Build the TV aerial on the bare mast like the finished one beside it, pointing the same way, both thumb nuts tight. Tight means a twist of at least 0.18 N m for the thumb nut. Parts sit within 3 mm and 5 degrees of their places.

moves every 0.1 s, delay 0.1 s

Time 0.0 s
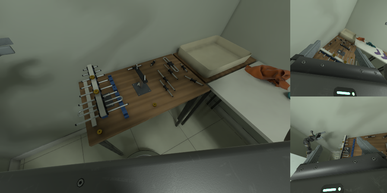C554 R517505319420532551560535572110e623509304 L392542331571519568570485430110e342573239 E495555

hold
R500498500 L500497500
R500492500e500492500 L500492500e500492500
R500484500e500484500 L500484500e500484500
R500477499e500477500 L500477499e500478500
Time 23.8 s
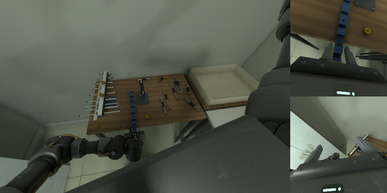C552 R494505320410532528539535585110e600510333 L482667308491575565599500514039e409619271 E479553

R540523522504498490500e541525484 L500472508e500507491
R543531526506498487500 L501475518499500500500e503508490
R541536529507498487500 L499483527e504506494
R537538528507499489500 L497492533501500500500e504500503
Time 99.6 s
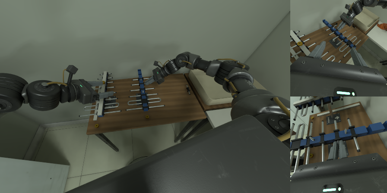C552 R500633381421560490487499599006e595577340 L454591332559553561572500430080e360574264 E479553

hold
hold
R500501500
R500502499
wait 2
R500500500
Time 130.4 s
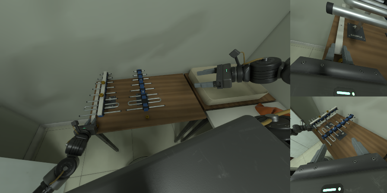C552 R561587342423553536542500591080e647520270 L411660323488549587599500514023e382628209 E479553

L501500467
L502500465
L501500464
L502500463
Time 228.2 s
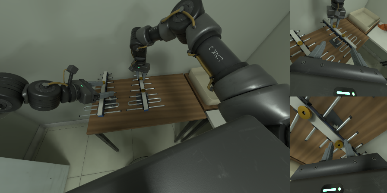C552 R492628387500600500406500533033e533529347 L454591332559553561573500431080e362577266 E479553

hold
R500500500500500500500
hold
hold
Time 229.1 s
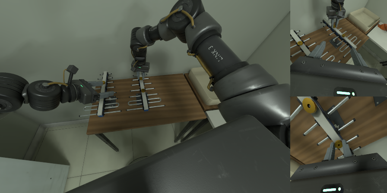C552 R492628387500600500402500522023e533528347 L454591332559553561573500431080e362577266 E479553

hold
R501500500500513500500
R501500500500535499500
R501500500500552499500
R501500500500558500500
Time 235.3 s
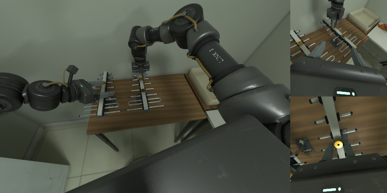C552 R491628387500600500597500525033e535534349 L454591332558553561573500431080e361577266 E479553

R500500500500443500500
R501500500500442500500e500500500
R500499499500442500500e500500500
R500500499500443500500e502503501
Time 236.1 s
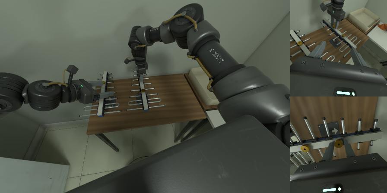C552 R492628387500600500471500596033e535534349 L454591332559553561573500431080e361577266 E479553

R500500500500442500500e497493498
R500499500500442500500
R500500499500451500500
R500500500500466500500
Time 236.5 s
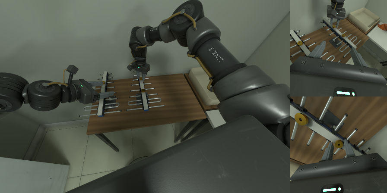C552 R492628387500600500411500545033e534532348 L454591332559553561573500431080e362577266 E479553

R500501499500480500500e496492497
R500500500500492500500
hold
hold
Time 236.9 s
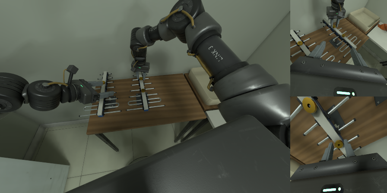C552 R492628387500600500402500522033e533528347 L454591332559553561573500431080e362577266 E479553

R500500500500500500486
hold
hold
R501500500
R501500500500504500500
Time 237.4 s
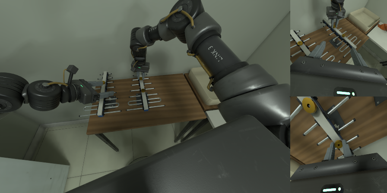C552 R491628387500600500402500522024e533528347 L454591332559553561573500431080e362577266 E479553

R501500500500523500500
R501500500500545500500
R501500500500557500500
R501500500500559500500
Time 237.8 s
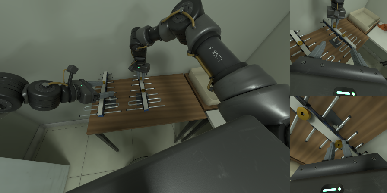C552 R492628387500600500413500550023e534530348 L454591332559553561573500431080e362577266 E479553

R501500500500559500500
R501500500500560500500
R501500500500560500500
R501500500500559500500
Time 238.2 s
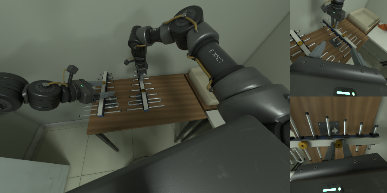C552 R492628387500600500478500598023e536536349 L454591332559553561573500431080e362577266 E479553

R501500500500559500500
R501500499500559500500e502506501
R501500499500559500500e500500500
R501500499500559500500
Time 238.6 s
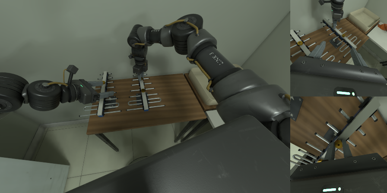C552 R491628387500600500558500582023e537540350 L454591332559553561573500431080e362577266 E479553

R501500499500559500500e500500500
R501500499500560500500e501498500
R501500499500559500500
R501500499500559500500e500500500
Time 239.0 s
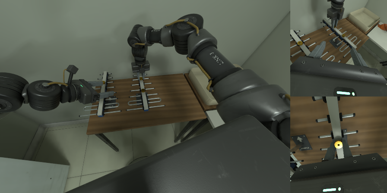C552 R492628387500600500599500513023e537540350 L454591332559553561573500431080e362577266 E479553

R501500499500559500500e500498500
R501500499500559500500e497497499
R501500499500559500500
R501500499500559500500e500502500
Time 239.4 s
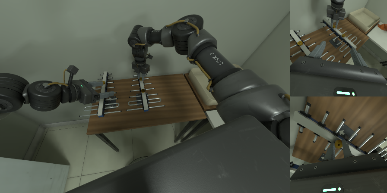C552 R492628387500600500576500435023e537540350 L454591332559553561573500431080e362577265 E479553

R501500499500559500500e500499500
R501500499500559500500e497497499
R501500499500559500500e497499499
R501500500500560500500e500500500
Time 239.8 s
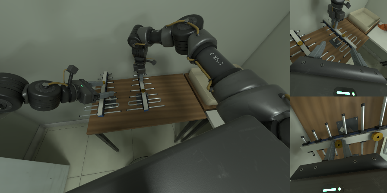C552 R492628387500600500504500400023e537540350 L454591332559553561573500431080e362577266 E479553

R501500500500559500500e499501500
R501500500500559500500e499500500
R501500500500559500500e500500500
R501500500500560500500
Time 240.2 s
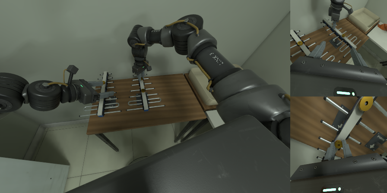C552 R492628387500600500429500429023e537541350 L454591332559553561573500431080e362577266 E479553

R501500500500559500500e502506501
R501499500500553500500
R501499500500534500500
hold
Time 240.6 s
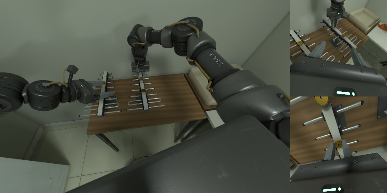C552 R492628387500600500400500501023e537542350 L454591332559553561573500431080e362577266 E479553

hold
R501499500500500500500
hold
R501499500500500500510
hold
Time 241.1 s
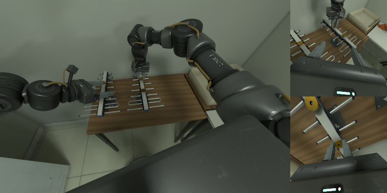C552 R492628387500600500401500514023e537543350 L454591332559553561573500431080e362577266 E479553

hold
hold
R499500499500487500500
R499500499500466500500
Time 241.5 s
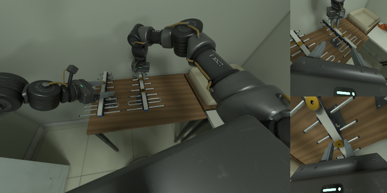C552 R492628387500600500401500514033e537543350 L454591332558553561573500431080e361577266 E479553

R500500500500449500500
R500500500500443500500e497486498
R500500500500442500500
R500500500500443500500
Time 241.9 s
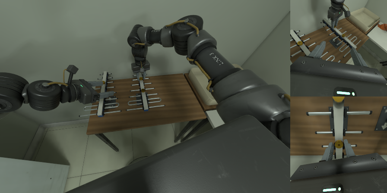C552 R492628387500600500410500455033e537540350 L454591332559553561573500431080e361577266 E479553

R500499500500443500500
R500499500500443500500
R500499500500442500500e499495499
R500500500500442500500
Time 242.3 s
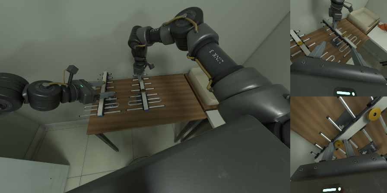C552 R492628387500600500470500405033e536535349 L454591332559553561573500431080e362577266 E479553

R500500500500442500500e501500500
R500500500500442500500
R501500500500442500500e500499500
R500499500500443500500e500500500
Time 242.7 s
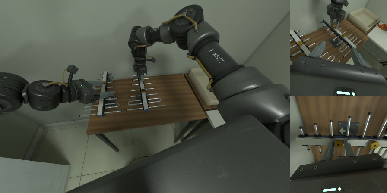C552 R492628387500600500549500413033e535534349 L454591332558553561573500431080e362577266 E479553

R500500500500442500500e501504501
R500500500500442500500
R500500500500442500500e500499500
R500500499500443500500e500500500
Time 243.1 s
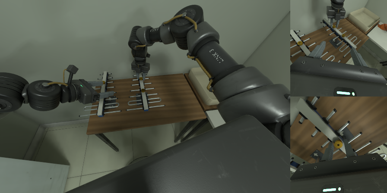C552 R492628387500600500597500475033e535534349 L454591332559553561573500431080e362577266 E479553

R501500499500442500500e502503501
R500499500500442500500
R500500500500442500500e499500500
R500500500500442500500e500500500
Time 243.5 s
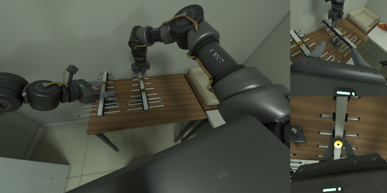C552 R492628387500600500585500552033e535534349 L454591332559553561573500431080e362577266 E479553

R500500500500442500500e501504501
R500499500500442500500
R500500500500442500500e500500500
R500500500500442500500e500501500
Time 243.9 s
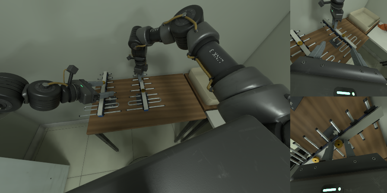C552 R492628387500600500521500598033e535534349 L454591332559553561573500431080e362577266 E479553

R501500500500443500500e502503501
R500499500500443500500
R500500499500443500500
R500500499500442500500
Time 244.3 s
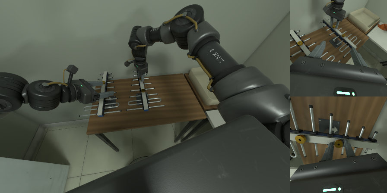C552 R492628387500600500443500582033e536534349 L454591332559553561573500431080e362577266 E479553

R500500499499451500500
R500500500500465500500
R500501500500480500500
hold
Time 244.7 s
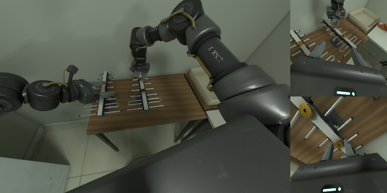C552 R492628387500600500404500529033e534530348 L454591332559553561573500431080e362577266 E479553

hold
hold
R500499500500500500486
hold
R500500500
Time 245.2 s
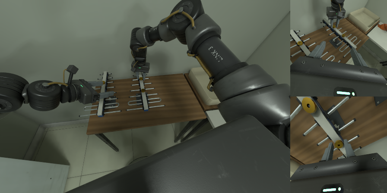C552 R492628387500600500402500522033e533529347 L454591332559553561573500431080e362577266 E479553

hold
hold
hold
R501500500500513500500
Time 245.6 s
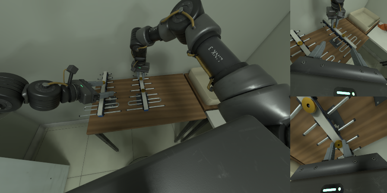C552 R491628387500600500402500522023e533529347 L454591332559553561573500431080e362577266 E479553

R501500500500535500500
R501500500500552500500
R501500500500557500500
R501500500500558500500
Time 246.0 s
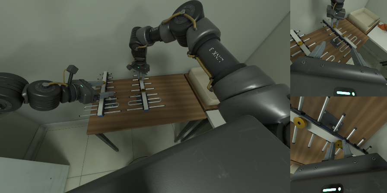C552 R492628387500600500426500567023e535532348 L454591332559553561573500431080e362577266 E479553

R501500500500559500500
R501500500500560500500
R501500500500559500500
R501500500500559500500
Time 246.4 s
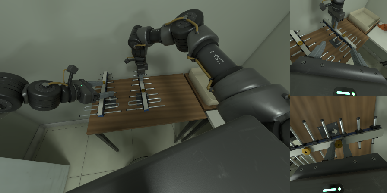C552 R492628387500600500499500600023e537537349 L454591332559553561573500431080e362577266 E479553

R501500500500559500500e502505501
R501500500500559500500
R501500499500559500500e500500500
R501500499500559500500e500499500
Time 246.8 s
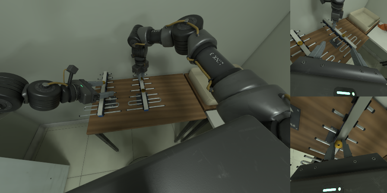C552 R492628387500600500573500568023e537541350 L454591332559553561573500431080e362577266 E479553

R501500499500559500500e498496499
R501500499500559500500
R501500500500559500500e500500500
R501500500500559500500e500498500
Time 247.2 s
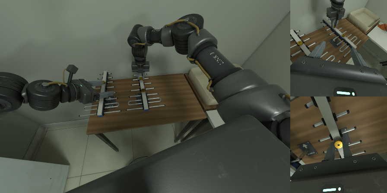C552 R492628387500600500600500492023e537540350 L454591332559553561573500431080e362576266 E479553

R501500500500559500500e500499500
R501500500500559500500e500501500
R501500500500559500500e500500500
R501500500500559500500e500500500
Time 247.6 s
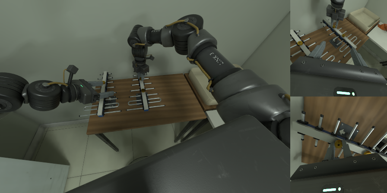C552 R492628387500600500562500421023e537540350 L454591332559553561573500431080e362577266 E479553

R501500500500560500500e500500500
R501500500500560500500e501498500
R501500500500559500500
R501500500500559500500e500500500
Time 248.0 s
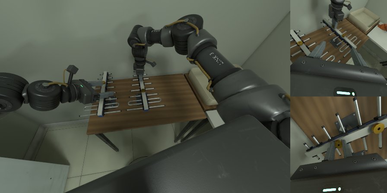C552 R492628387500600500483500401023e537540350 L454591332559553561573500431080e362577266 E479553

R501500500500559500500e500498500
R501499500500560500500e498497499
R501499500500559500500e501499500
R501499500500558500500
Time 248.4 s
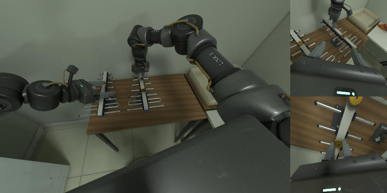C552 R492628387500600500416500446023e537540350 L454591332558553561573500431080e362576266 E479553

R501499500500557500500
R501499500500544500500
R501499500500523500500
hold
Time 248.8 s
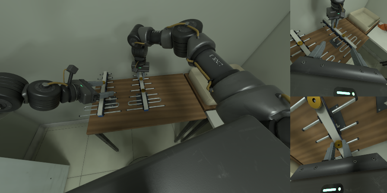C552 R492628387500600500401500511023e537543350 L454591332559553561573500431080e362577266 E479553

R501499500500501500500
hold
hold
R501499500500499500510
hold
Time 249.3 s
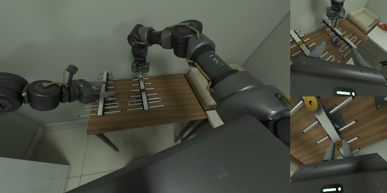C552 R492628387500600500401500515023e538544350 L454591332559553561573500431080e362577266 E479553

hold
hold
R499500499500496500500
R499500499500477500500
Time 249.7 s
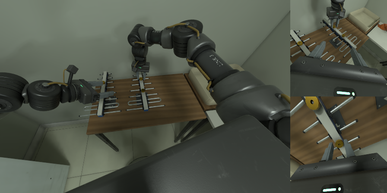C552 R492628387500600500401500514033e537544350 L454591332558553561573500431080e361577266 E479553

R499500499500456500500e499489499
R500500500500445500500
R500500500500443500500
R500499500500443500500
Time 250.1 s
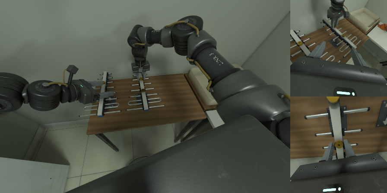C552 R492628387500600500407500464033e537541350 L454591332559553561573500431080e362577266 E479553

R500499500500443500500e496484497
R500500500500443500500
R501500499500442500500e497491498
R500500499500442500500e501499500
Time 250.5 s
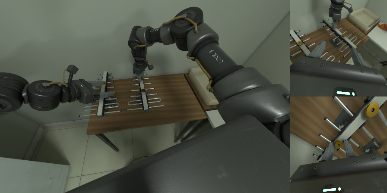C552 R492628387500600500461500408033e535535349 L454591332559553561573500431080e361577266 E479553

R500499500500443500500e502503501
R500500501500442500500
R500500501500443500500e500500500
R500500500500442500500
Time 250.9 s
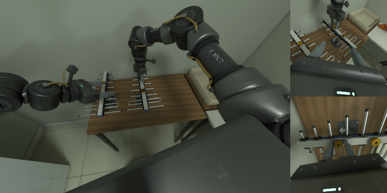C552 R492628387500600500539500408033e535535349 L454591332559553561573500431080e361577266 E479553

R500499499500442500500e500499500
R500499499500442500500e500500500
R501500500500443500500e500501500
R501500500500443500500e500500500
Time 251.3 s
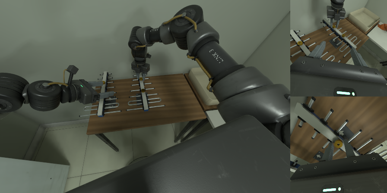C552 R492628387500600500594500466033e535535349 L454591332559553561573500431080e362577266 E479553

R500500500500442500500e501499500
R500500500500442500500e500500500
R500500500500442500500e500500500
R500500500500443500500e499501500
